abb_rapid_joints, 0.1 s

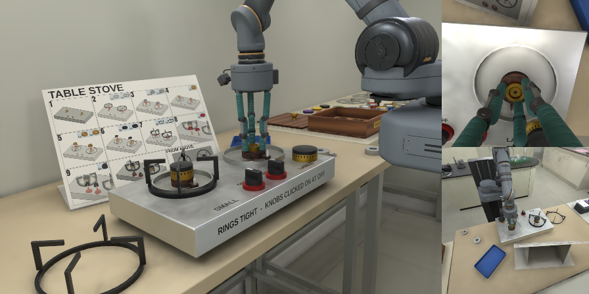R joints -57 61 28 114 -11 44 118, 483 108 105, 0 1 -100, 72 -69 0, 32. Torso joints 799. Camera -94 811 356, 68 -69 -27, -72 -69 -5
MoveAbsJ [-56.7,61.0,28.2,114.0,-10.8,44.0,117.5], vmax, fine, tool0;
g_MoveTo 31.6;
Set_torso [799.0];

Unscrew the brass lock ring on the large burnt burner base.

MoveAbsJ [-53.5,56.7,27.1,116.0,-11.3,42.9,91.5], vmax, fine, tool0;
g_MoveTo 0.0;
